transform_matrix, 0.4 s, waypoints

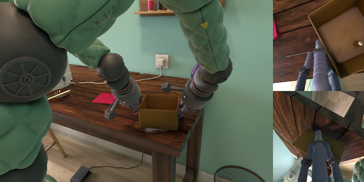R 546 -304 61, 43 42 -80, -50 -63 -59, 31. L 500 -142 61, 60 4 -80, 19 -98 10, 31. Camera -68 -478 402, 79 47 -38, 49 -87 -5
right matrix: 0.753 -0.502 0.426 0.546 -0.656 -0.628 0.418 -0.304 0.057 -0.594 -0.802 0.061; gripper: 0.031
left matrix: 0.777 0.190 0.600 0.500 0.210 -0.977 0.036 -0.142 0.593 0.098 -0.799 0.061; gripper: 0.031

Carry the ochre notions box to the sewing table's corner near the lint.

right matrix: 0.758 -0.498 0.420 0.544 -0.650 -0.627 0.430 -0.299 0.049 -0.599 -0.799 0.045
left matrix: 0.780 0.175 0.601 0.499 0.205 -0.979 0.019 -0.146 0.591 0.108 -0.799 0.047
